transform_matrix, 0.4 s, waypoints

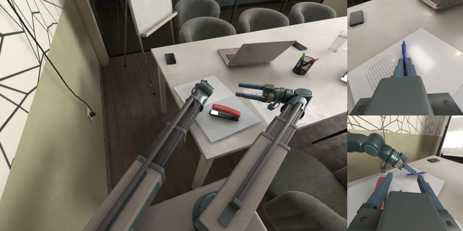R 472 -511 884, 69 70 -17, 71 -70 0, 62. L 653 -414 784, 71 -39 -59, -49 -87 -1, 8. Camera 34 -27 1382, 60 -21 -77, -33 -95 0
right matrix: 0.118 0.712 0.692 0.472 0.119 -0.702 0.702 -0.511 0.986 -0.001 -0.168 0.884; gripper: 0.062
left matrix: 0.507 -0.488 0.710 0.653 -0.295 -0.873 -0.389 -0.414 0.810 -0.012 -0.587 0.784; gripper: 0.008

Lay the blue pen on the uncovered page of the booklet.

right matrix: 0.118 0.712 0.692 0.472 0.119 -0.702 0.703 -0.511 0.986 -0.001 -0.167 0.884
left matrix: 0.549 -0.488 0.678 0.648 -0.313 -0.873 -0.374 -0.411 0.775 -0.007 -0.632 0.774; gripper: 0.032
